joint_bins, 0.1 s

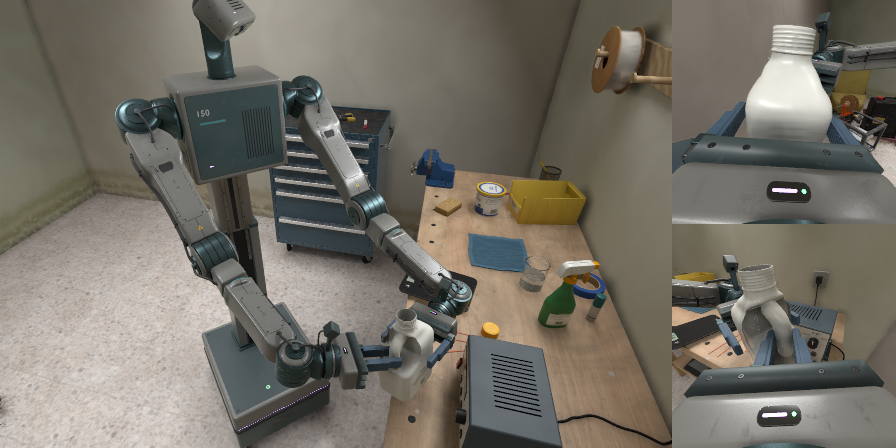R joints 49 -9 38 -104 63 -97, 813 69 1080, 32 93 -15, 94 -31 12, 23. L joints 47 6 33 -84 78 -107, 802 119 1064, 30 -95 -1, -95 -30 -12, 107. Torso joints 910. Camera 1218 -298 1768, -72 41 -55, 50 87 0

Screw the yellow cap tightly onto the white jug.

128 128 128 128 128 128 37 128 128 128 128 128 128 247 128
